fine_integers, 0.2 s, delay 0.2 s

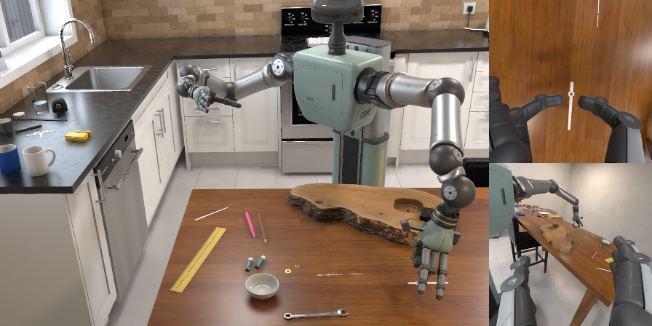R 426 -226 239, 1 100 -7, 96 1 28, 126, tips 0 -75 145, 23 74 147, 0 74 147, -23 74 147. L 542 683 38, 26 -19 -95, -70 -72 -5, 21, tips 0 20 129, 23 -102 129, 0 -18 130, -23 -101 131. Camera 1540 1221 863, -58 -69 -43, -75 66 -4
42638,-22566,23901,-11170,-14692,-13823,12610,0,-7533,14508,2303,7364,14674,0,7364,14674,-2303,7364,14674,54155,68348,3817,27988,-11498,4795,2069,0,2026,12874,2303,-10215,12910,0,-1813,13036,-2303,-10118,13052

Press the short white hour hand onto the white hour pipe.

42620,-22576,23900,-11167,-14688,-13825,12610,0,-7528,14510,2303,7361,14675,0,7361,14675,-2303,7361,14675,54165,68383,3471,27977,-11510,4889,2116,0,2064,12931,2303,-10224,12902,0,-1831,13020,-2303,-10338,12872
